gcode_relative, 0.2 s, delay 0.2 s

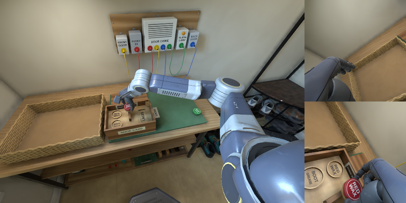R 542 -20 144, 0 0 -100, 86 51 0, 29, tips 15 16 124, 15 75 125, 6 45 62, -10 42 56, -22 42 51. L 470 388 375, 0 0 -100, -100 0 0, 96, tips 15 12 123, 21 -106 124, 4 -106 125, -13 -107 122, -28 -104 102. Base. Head -17 46. Camera 111 -22 608, 66 -20 -72, -29 -96 0

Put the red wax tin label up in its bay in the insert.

T1 G91 G1 X5.3 Y24.5 Z-12.7 A0.0 B0.0 C0.0 S13.7
T2 G91 G1 X0.0 Y0.4 Z-0.1
